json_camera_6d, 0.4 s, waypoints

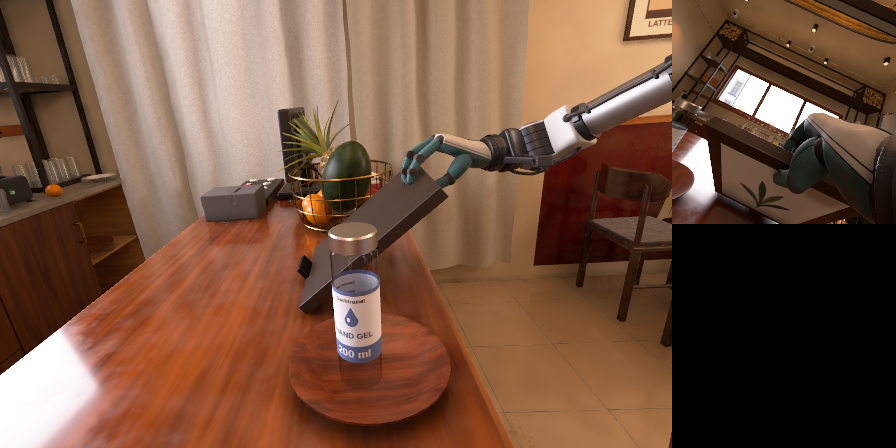R 141 -68 620, -70 71 5, -71 -68 -20, 14, tips 15 32 124, 20 61 125, 4 62 125, -13 62 122. Camera 325, -7 -94 -32
{"arm": {"position": [0.141, -0.068, 0.620], "rotation": [0.107, 0.178, -0.978, -0.706, -0.680, -0.200], "gripper": 0.014, "thumb": [0.015, 0.032, 0.124], "index": [0.020, 0.061, 0.125], "middle": [0.004, 0.062, 0.125], "ring": [-0.013, 0.062, 0.122]}}

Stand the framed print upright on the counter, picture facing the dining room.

{"arm": {"position": [0.076, -0.113, 0.609], "rotation": [0.066, 0.146, -0.987, -0.886, -0.447, -0.125], "gripper": 0.000, "thumb": [0.018, 0.062, 0.111], "index": [0.020, 0.046, 0.119], "middle": [0.004, 0.052, 0.121], "ring": [-0.012, 0.059, 0.120]}}
